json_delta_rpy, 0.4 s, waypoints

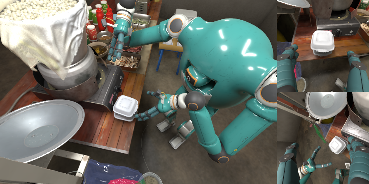R 447 -233 352, 59 49 -64, -11 -74 -67, 126, tips 0 -75 145, 12 74 146, -12 75 147. L 403 -58 169, 46 -64 -61, -82 -58 0, 126, tips 0 75 146, 12 -74 146, -12 -75 146. Camera 631 192 736, -35 -47 -81, -83 56 4

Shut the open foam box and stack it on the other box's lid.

{"done": true}
